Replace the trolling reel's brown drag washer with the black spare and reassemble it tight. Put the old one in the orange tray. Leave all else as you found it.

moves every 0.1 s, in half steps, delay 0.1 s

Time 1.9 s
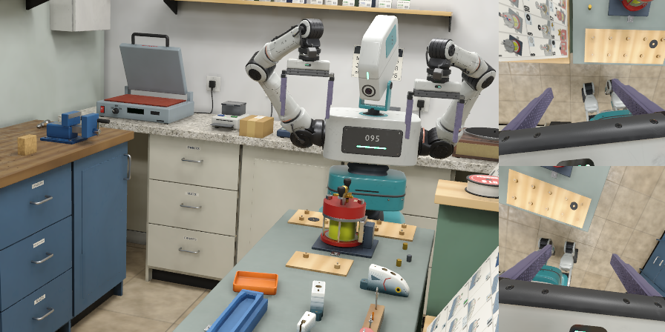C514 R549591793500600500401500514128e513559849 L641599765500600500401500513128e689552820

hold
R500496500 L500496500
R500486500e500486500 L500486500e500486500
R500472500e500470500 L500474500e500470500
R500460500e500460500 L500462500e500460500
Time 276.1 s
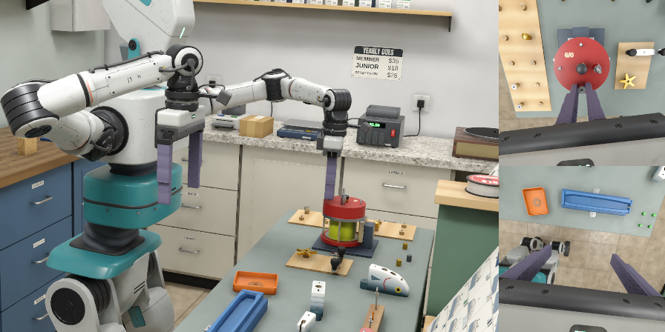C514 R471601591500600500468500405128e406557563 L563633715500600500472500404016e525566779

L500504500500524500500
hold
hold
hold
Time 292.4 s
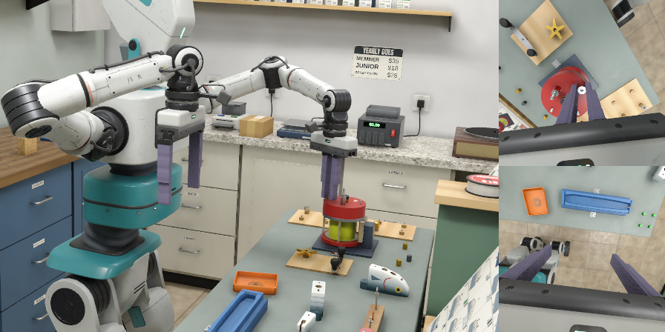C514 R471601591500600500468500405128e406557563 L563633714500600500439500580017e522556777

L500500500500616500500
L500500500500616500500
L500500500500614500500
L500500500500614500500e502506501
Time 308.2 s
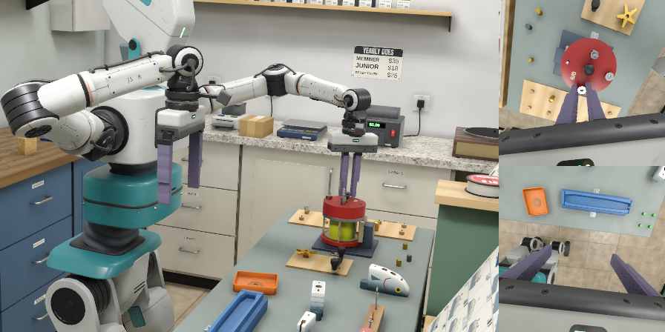C514 R471601591500600500468500405128e406557563 L576633722500600500401500485017e525561776

L500502500
hold
L500502500500508500500
L500502500500548500500
L500502500500592500500
L500502500498612499500
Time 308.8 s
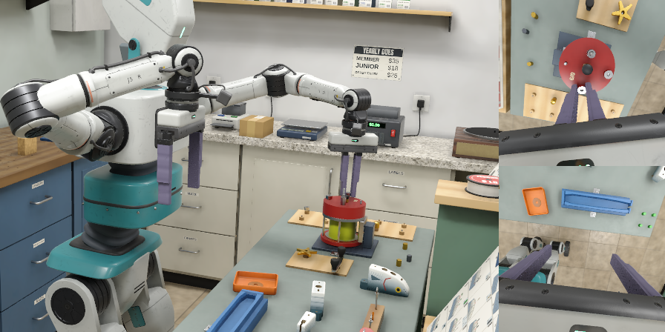C514 R471601591500600500468500405128e406557563 L576633722500600500400500500017e525562776

L500502500498616499500
L500502500500616500500e499504502
L500502500500616500500
L500502500500616500500
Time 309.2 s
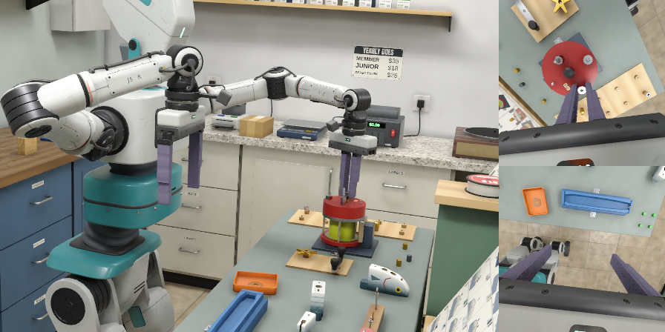C514 R471601591500600500468500405128e406557563 L576633722500600500435500576017e525564776

L500502500498616499500
L500502500498616499500
L501502498500616500500e500502500
L501502498500616500500
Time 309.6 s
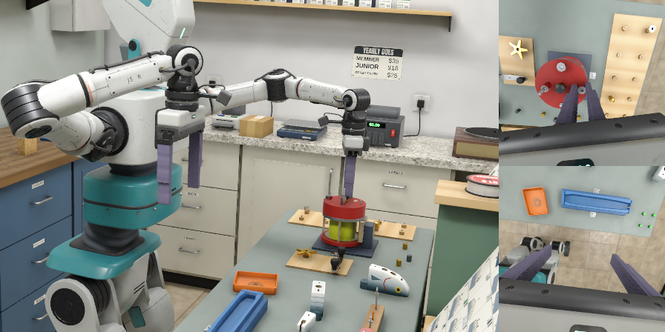C514 R471601591500600500468500405128e406557563 L576633722500600500518500598017e525566777

L501502498500616500500
L501502498500616500500
L501502498500614500500
L501502498500614500500
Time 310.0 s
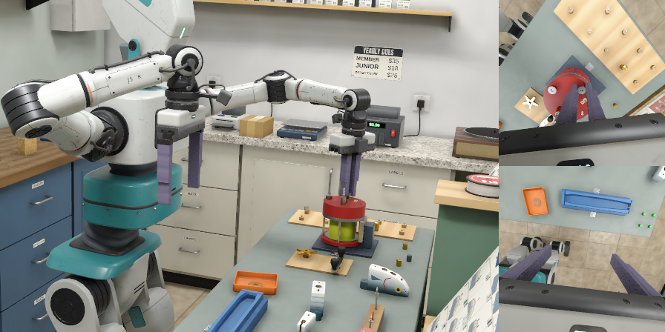C514 R471601591500600500468500405128e406557563 L576633722500600500588500548017e526567777

L501502498500616500500
L501502498500616500500e500500500
L501502498500614500500
L501502498500616500500
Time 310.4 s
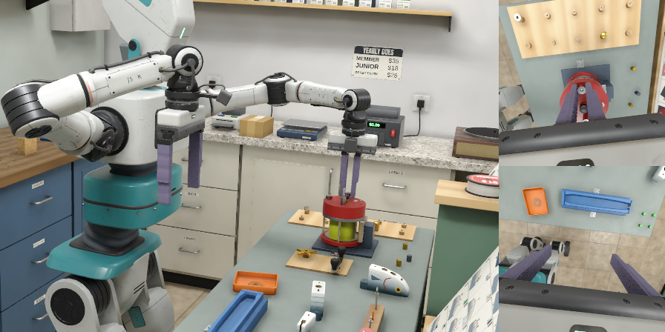C514 R471601591500600500468500405128e406557563 L576633722500600500593500463017e526568777

L498502499500616500500
L498502499500614500500
L498502499500614500500
L498502499500616500500e500498500
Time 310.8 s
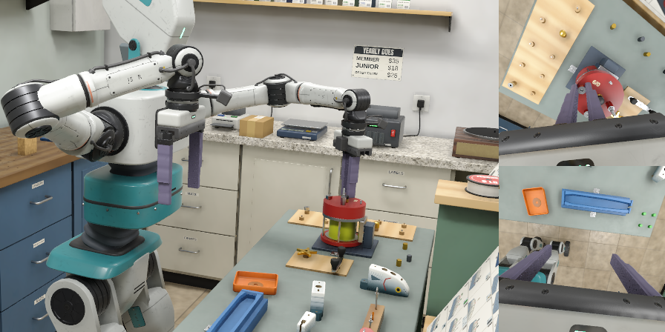C514 R471601591500600500468500405128e406557563 L577633722500600500530500405017e526570777

L498502499502608501510
L500502500502566501500
L500502500500522500500
L500502500500504500500
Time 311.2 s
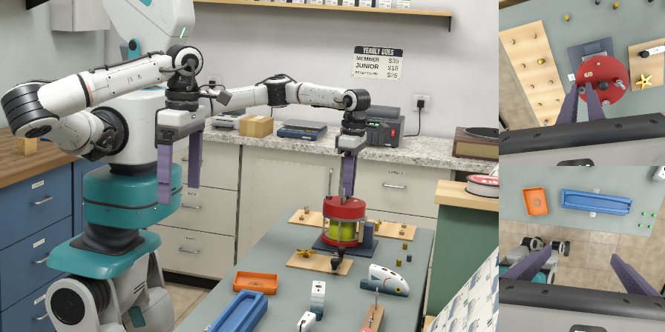C514 R471601591500600500468500405128e406557563 L577633722500600500459500409017e526570777

hold
hold
hold
hold
L500498500500450500500
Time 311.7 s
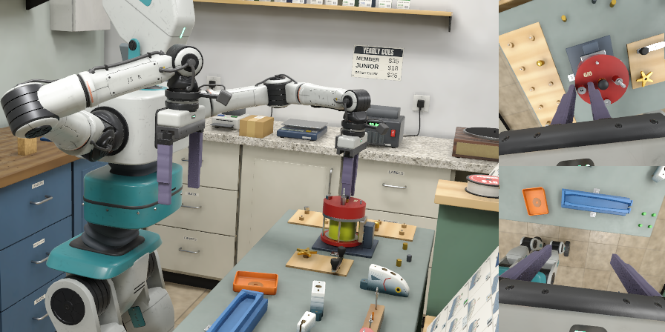C514 R471601591500600500468500405128e406557563 L576634722500600500457500409027e526570777

L500496500500400500500
L500498500500386500500
L500500500500386500500
L500500500500384500500
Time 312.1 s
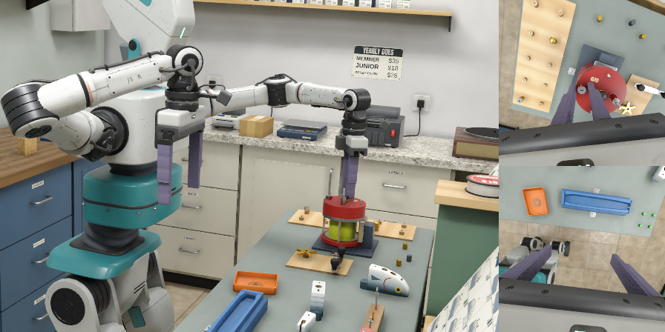C514 R471601591500600500468500405128e406557563 L576633722500600500526500403027e526570777

L500500500500384500500e497490501
L500500500498386499500
L500500500498386499500
L500500500500384500500
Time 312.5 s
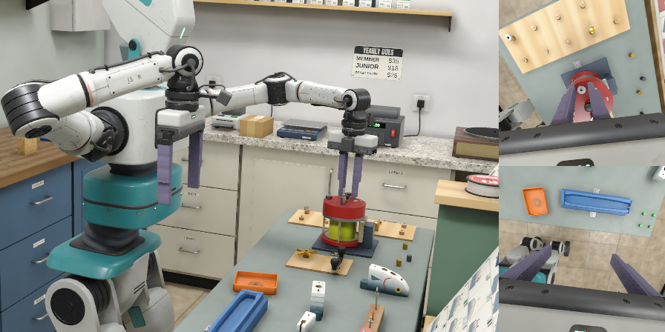C514 R471601591500600500468500405128e406557563 L577633722500600500586500449027e526569777

L500500500500384500500
L500500500500386500500e498488499
L500500500500386500500
L500500500500384500500
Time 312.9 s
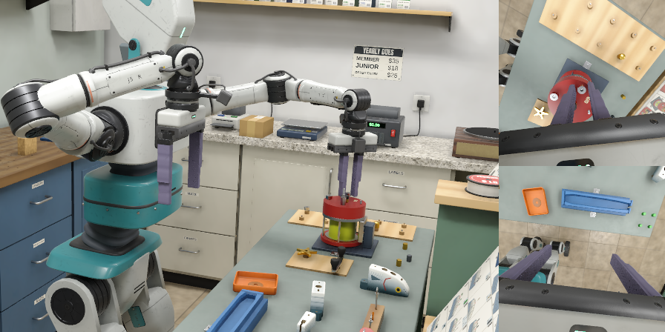C514 R471601591500600500468500405128e406557563 L577633722500600500590500544027e526567777

L500500500500384500500
L500500500500386500500
L500500500500386500500
L500500500500384500500e497486498
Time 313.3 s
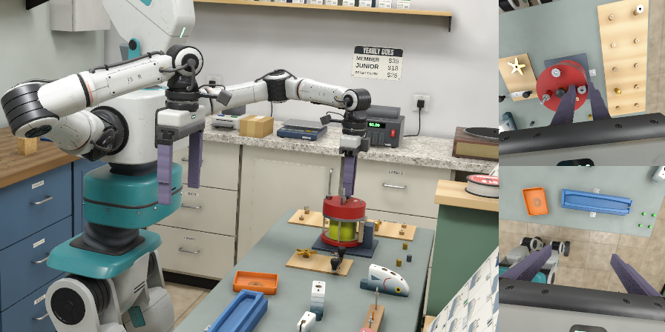C514 R471601591500600500468500405128e406557563 L576633722500600500522500597027e526566777

L500500500500384500500
L500498500500386500500
L500500500500386500500
L500500500501384498500
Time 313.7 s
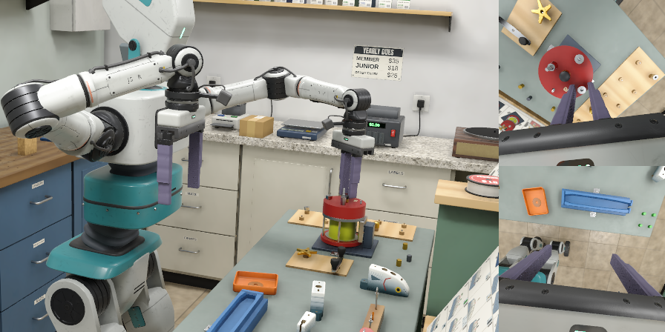C514 R471601591500600500468500405128e406557563 L576633722500600500448500585027e525564777

L498500499500384500500
L498500499500386500500e498486496
L500500500500394500481
L500500500500434500500
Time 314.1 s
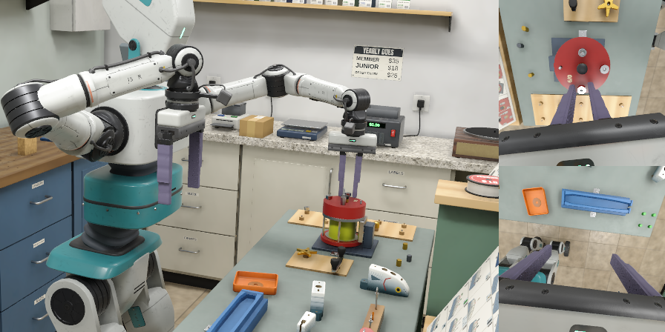C514 R471601591500600500468500405128e406557563 L576633722500600500400500504027e525562776

hold
L500500500
L500500500500500500500
hold
hold
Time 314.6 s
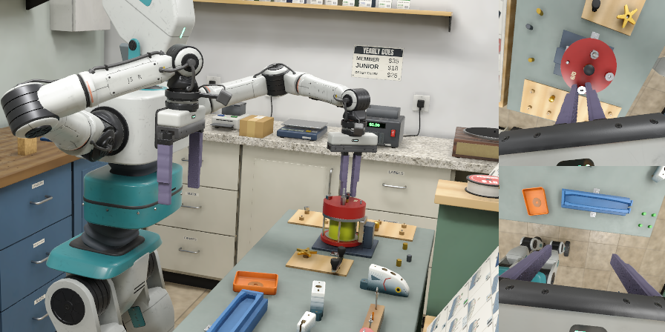C514 R471601591500600500468500405128e406557563 L576633722501600500401501484017e524561776

L500500500500548500500
L500500500500598500500
L500500500500614500500
L500500500502614501500
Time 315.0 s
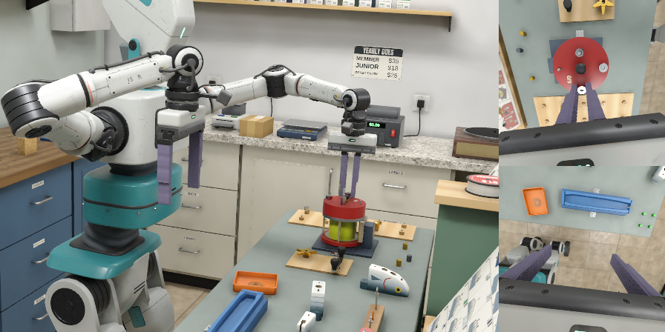C514 R471601591500600500468500405128e406557563 L576633722500600500405500531017e525562776

L500500500502616501500
L500500500500616500500e502506501
L500500500500614500500
L500500500500614500500
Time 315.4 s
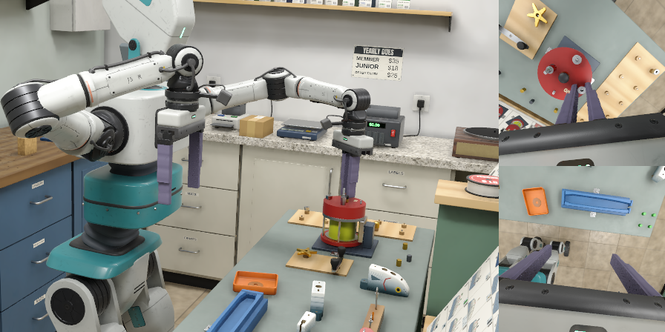C514 R471601591500600500468500405128e406557563 L576633722500600500464500593017e525565777

L500500500500616500500
L501500498500616500500e501502498
L501500498500616500500
L501500498500616500500
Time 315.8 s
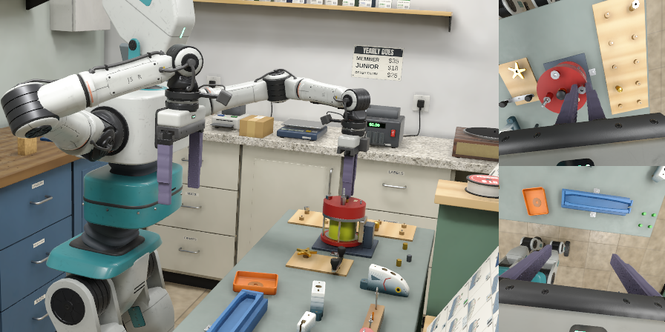C514 R471601591500600500468500405128e406557563 L576633722500600500549500587017e525566777

L501500498500614500500
L501500498500614500500
L501500498500616500500
L501500498500616500500e501500498
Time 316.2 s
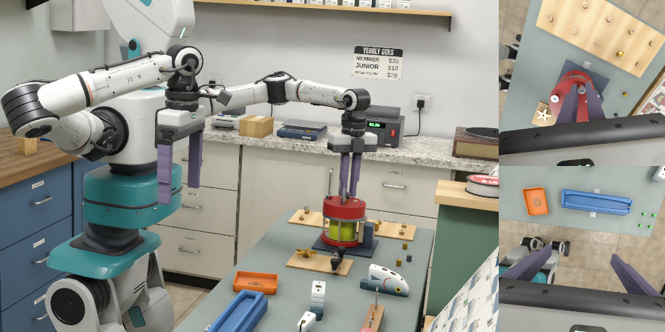C514 R471601591500600500468500405128e406557563 L576633722500600500599500517017e526568777

L501500498500616500500
L499500497500614500500
L499500497500614500500
L498500499500616500500
